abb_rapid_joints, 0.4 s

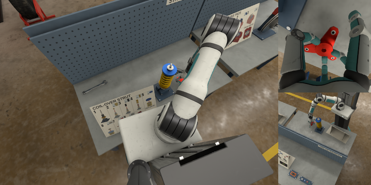R joints 47 59 99 0 21 48, 410 -371 59, 0 0 -100, -9 -100 0, 42, tips 0 -32 134, 90 -30 145, 15 21 132, -17 23 132, -93 -30 144. Torso joints 757. Base. Head -19 64. Camera 1 163 983, 42 -14 -90, -32 -95 0
MoveAbsJ [46.7,58.9,99.4,-0.1,21.5,48.3], vmax, fine, tool0;
g_MoveTo 41.6;
Set_thumb [0.0,-31.6,133.9];
Set_index [89.7,-29.5,144.9];
Set_middle [15.4,21.4,132.0];
Set_ring [-16.8,23.0,131.9];
Set_little [-92.8,-30.0,144.1];
Set_torso [757.2];
Set_base [0.0,0.0,0.0];
Set_head [-18.8,63.7];

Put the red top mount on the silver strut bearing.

MoveAbsJ [44.9,46.7,103.0,-0.5,30.5,36.7], vmax, fine, tool0;
g_MoveTo 26.7;
Set_thumb [0.0,-24.7,129.8];
Set_index [88.7,-29.3,145.6];
Set_middle [12.7,16.9,129.9];
Set_ring [-13.6,18.2,129.1];
Set_little [-90.2,-29.0,145.0];
Set_base [0.0,-0.1,0.0];
